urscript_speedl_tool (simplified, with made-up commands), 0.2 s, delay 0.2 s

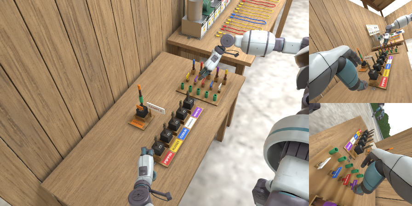R 238 1115 1239, -37 90 25, -57 -1 -82, 50, tips 22 10 153, 22 106 154, 9 55 93. L -84 1028 564, 11 83 55, 15 54 -83, 68, tips 21 -14 153, 30 -102 155, 6 -102 155. Base. Camera 1242, -5 74 67, 100 7 0

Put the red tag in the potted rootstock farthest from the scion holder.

right: speedl(in_tool([0.018, -0.010, 0.034, 0.00, 0.00, 0.00]), a=5)
right: rq_move(149)
right: set_thumb([0.000, 0.000, 0.000])
right: set_index([0.000, 0.000, 0.000])
right: set_middle([0.000, 0.000, 0.000])
left: speedl(in_tool([0.000, 0.000, 0.000, 0.00, 0.00, 0.00]), a=5)
left: rq_move(108)
left: set_thumb([0.000, 0.000, 0.000])
left: set_index([0.000, 0.000, 0.000])
left: set_middle([0.000, 0.000, 0.000])
set_base([0.000, 0.000, 0.00])
